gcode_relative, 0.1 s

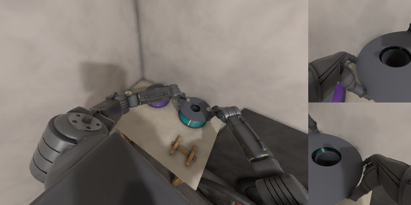R 642 41 79, -3 22 -98, 99 15 1, 54, tips 14 -7 103, 13 82 106, 5 37 63, -8 34 56, -18 33 50. L 615 225 78, 5 -22 -97, -97 -24 0, 81, tips 9 10 102, 19 -91 104, 5 -89 105, -8 -34 56, -18 -33 50. Base. Camera 114 52 669, 49 42 -76, 65 -76 0

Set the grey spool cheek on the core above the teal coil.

T1 G91 G1 X0.7 Y-1.1 Z-0.5 A-0.1 B-0.7 C0.3 S50.9
T2 G91 G1 X0.9 Y-2.0 Z-0.8 A-0.1 B-0.5 C-0.3 S80.4
